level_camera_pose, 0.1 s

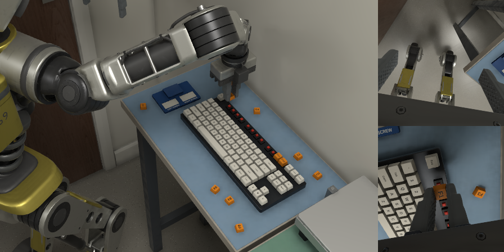R 114 959 967, 0 100 0, 84 -1 54, 16. L -228 819 1164, 0 100 0, 87 0 -50, 110. Base. Camera 1025, 0 75 66, 100 0 0
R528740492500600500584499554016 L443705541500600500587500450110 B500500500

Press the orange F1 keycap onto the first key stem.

R528743491500600500584500554006
